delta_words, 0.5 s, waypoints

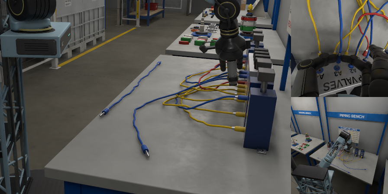R 322 361 1246, 22 94 24, 13 -28 95, 6, tips 0 -17 158, 30 96 176, 0 13 159, -30 99 175. Base. Camera 1293, 1 33 94, 100 -4 0

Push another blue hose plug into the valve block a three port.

R right 12 up 2 near 2 tipaway 0 close 6t500514492i500500500m500479487r500500500 B500500500
